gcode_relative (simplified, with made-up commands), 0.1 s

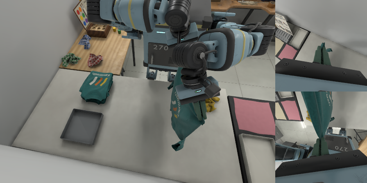R 291 49 1322, -23 31 -92, 17 -92 -35, 4. L 582 114 1314, 46 41 -78, 29 -91 -31, 3. Base. Camera 777 -49 1741, -50 -13 -86, -19 98 -3

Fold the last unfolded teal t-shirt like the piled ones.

T1 G91 G1 X0.0 Y0.0 Z0.0 A0.0 B0.0 C0.0 S3.0
T2 G91 G1 X0.0 Y0.0 Z0.0 A0.2 B0.0 C0.0 S2.6
